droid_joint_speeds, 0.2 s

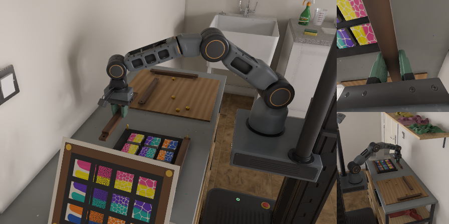R joints -18 49 61 0 69 -72, 619 184 116, 0 -1 -100, 100 1 0, 25. Torso joints 489. Base. Camera 221 1071 737, 19 -82 -54, -97 -25 4

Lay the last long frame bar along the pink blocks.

[-0.38, 0.29, -0.39, 0.00, 0.10, 0.38, 1.00, 0.000, 0.000, 0.000, 0.00]
